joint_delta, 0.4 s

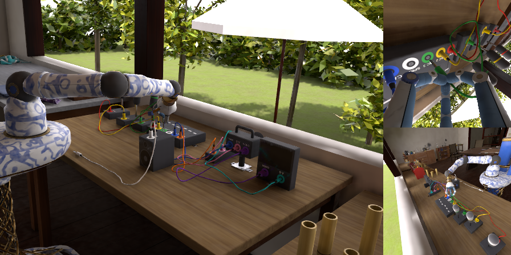R joints 58 83 76 77 -37 48 -63, 675 -48 879, 38 64 -67, 34 58 74, 1, tips 0 -9 130, 8 2 133, -9 1 133. Torso joints 516. Base. Camera -427 -1358 1376, 67 68 -31, 72 -69 5

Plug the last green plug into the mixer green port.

R502505496505498494498499t500504497i486495490m514496490 B500500500
